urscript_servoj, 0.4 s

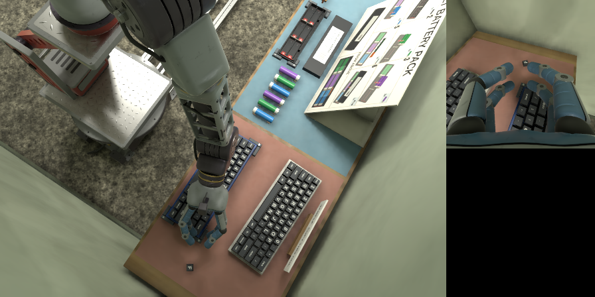R joints 16 56 114 59 -49 79, 735 -319 74, 30 -76 -57, -93 -37 0, 22, tips 18 -19 146, 18 19 146, -18 19 147, -18 -19 146. Torso joints 546. Camera 771 -305 926, -13 23 -97, 84 54 2
servoj([0.2711, 0.9751, 1.9868, 1.0373, -0.8587, 1.3771])
rq_move(210)
set_thumb([0.018, -0.019, 0.146])
set_index([0.018, 0.019, 0.146])
set_middle([-0.018, 0.019, 0.147])
set_ring([-0.018, -0.019, 0.146])
set_torso([0.546])

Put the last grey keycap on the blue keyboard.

servoj([0.4656, 1.0166, 1.9270, 0.6241, -0.8277, 1.4278])
rq_move(212)
